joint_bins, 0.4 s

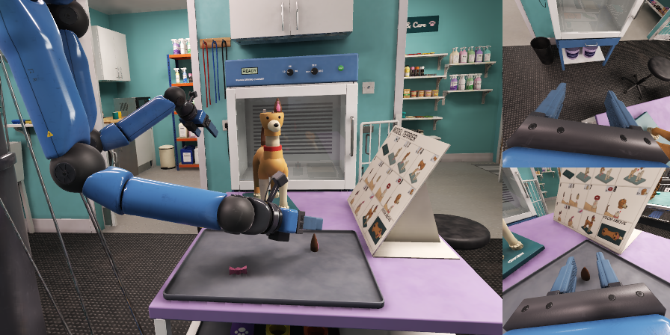R joints 19 4 74 74 -40 87, 622 -260 83, 88 34 -34, 41 -90 14, 38. L joints 13 -5 125 -25 -77 -151, 491 404 238, 53 55 -65, 72 -70 0, 73. Torso joints 775. Base. Camera 286 -963 393, 26 94 -22, 96 -28 -4

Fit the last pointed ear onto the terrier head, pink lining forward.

139 150 120 82 65 149 104 128 128 128 128 128 128 198 128 128 128 128
